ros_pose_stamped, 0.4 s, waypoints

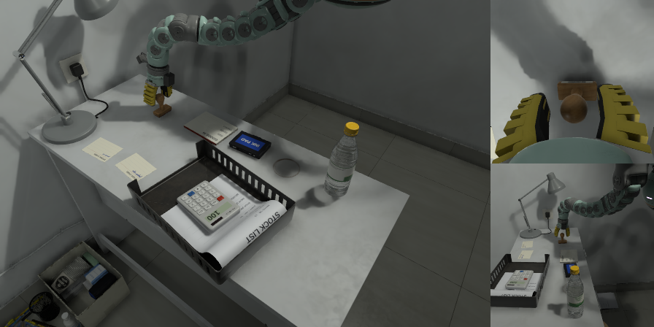R 534 -400 62, 11 -13 -98, -99 -10 -9, 55. Camera 1140 427 687, -58 -44 -69, -60 80 0
pose: {position: {x: 0.5344, y: -0.4000, z: 0.0623}, orientation: {x: 0.738, y: -0.669, z: 0.086, w: 0.014}}
gripper: {position: 0.0548}

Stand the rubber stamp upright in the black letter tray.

pose: {position: {x: 0.5349, y: -0.3991, z: 0.0592}, orientation: {x: 0.738, y: -0.669, z: 0.087, w: 0.014}}
gripper: {position: 0.0149}
